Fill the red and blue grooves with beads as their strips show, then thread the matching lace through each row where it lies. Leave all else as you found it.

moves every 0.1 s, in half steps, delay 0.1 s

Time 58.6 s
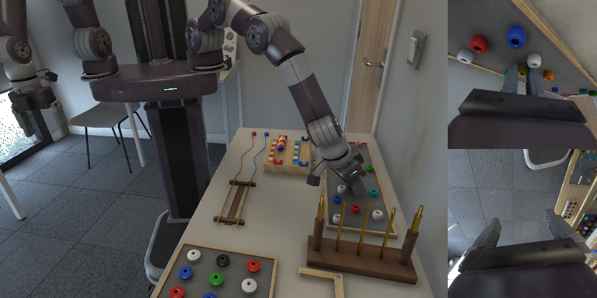C530 R365584433500600499600500497094e376466466 L581627404550586512476500597021e524528435

L498496501
L494484506498498504500
L488468512496492509500
L478460522495482522500
L468458533490472534500
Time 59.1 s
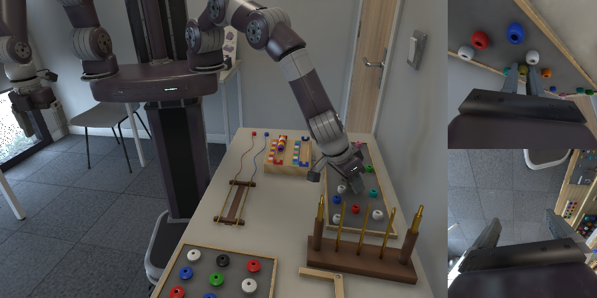C530 R366584433500600499600500497094e376466466 L580625405547587512473501596021e524524436

L459462541482464541500
L452466548478460546500
L446468553474460546500
L441470557472462543500
L438474560472464538500
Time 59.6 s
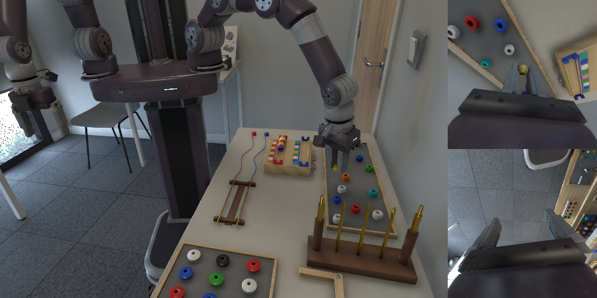C530 R366584433500600499600500497094e376466466 L568615416509599505444501583021e530507446

L437478561471466534500
L437482561473468528500
L438484560473472525500
L440488559472472524500
L443492557471472522500
